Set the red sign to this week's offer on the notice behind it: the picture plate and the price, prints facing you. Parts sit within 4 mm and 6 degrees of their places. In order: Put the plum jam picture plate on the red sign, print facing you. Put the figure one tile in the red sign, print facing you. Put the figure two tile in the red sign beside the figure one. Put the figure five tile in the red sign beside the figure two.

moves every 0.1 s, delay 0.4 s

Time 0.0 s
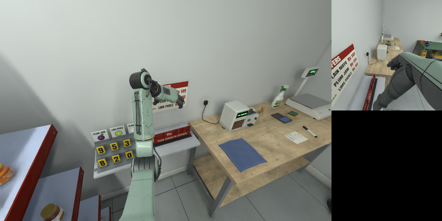C536 R503603409494587549599500511115t519487648i527625649m505626650r484626645e481624321 E439536

hold
B500500498
B500500492
B500500483
B500500474
R502500500 B500500466
B500500460
B500500454
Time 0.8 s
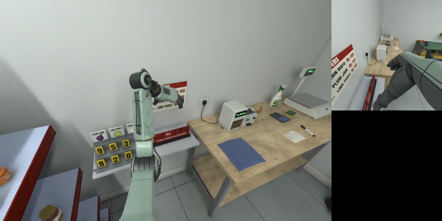C536 R503603409495587549599500511115t519487648i527625649m505626650r484626645e481624321 E439536

B500500448
R501499500 B500500443
B500500440
B500500438
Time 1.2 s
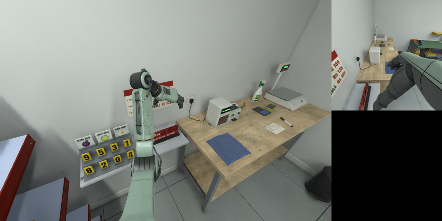C536 R504603409494587549599500511115t519487648i527625649m505626650r484626645e480624320 E439536

B500500436
R500500499 B500500435
B500500435
B500500437
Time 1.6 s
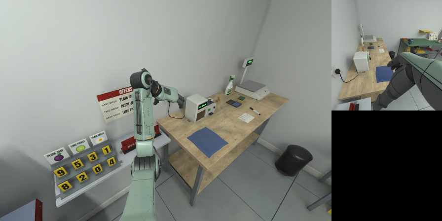C536 R504603409494587549599500511115t519487648i527625649m505626650r484626645e479623320 E439536

B500500440
B500500444
B500500449
B500500455
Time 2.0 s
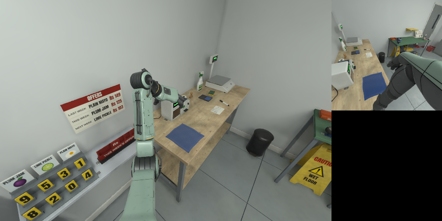C536 R504603409494587549599500511115t519487648i527625649m505626650r484626645e479624320 E439536

B500500461
R498500499 B500500468
B500500476
B500500484
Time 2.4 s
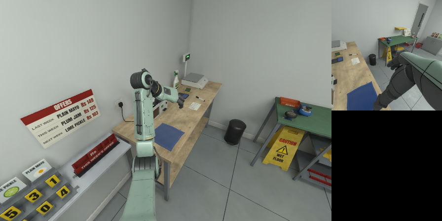C536 R504603409494587549599500511115t519487648i527625649m505626650r484626645e482624321 E439536

R498499500 B500500492
B504500498
B514500500
B527500500
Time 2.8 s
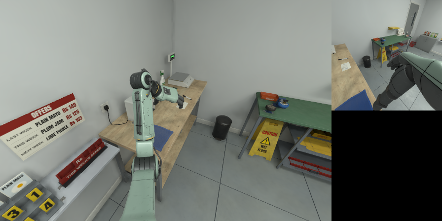C536 R504603409494587549599500511115t519487648i527625649m505626650r484626645e481624320 E439536

B539500501
B547500501
B550500501
B549500500
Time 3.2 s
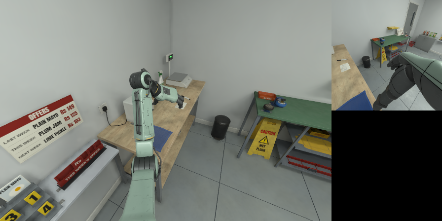C536 R503603409494587550599500511115t519487648i527625649m505626650r484626645e481624321 E439536

B545500500
R503499498 B537500500
B526500500
B513500500
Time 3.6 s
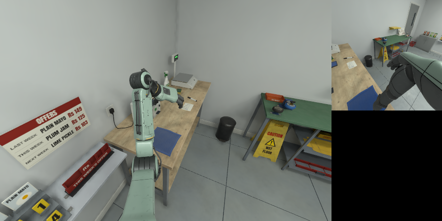C536 R504603409494587549599500511115t519487648i527625649m505626650r484626645e485623319 E439536

hold
hold
hold
hold
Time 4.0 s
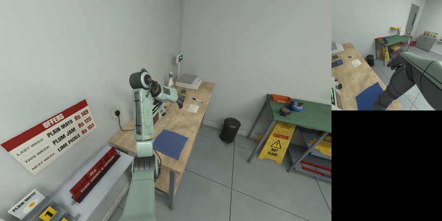C536 R504604409495587549599500511115t519487648i527625649m505626650r484626645e482624320 E439536

hold
hold
hold
hold
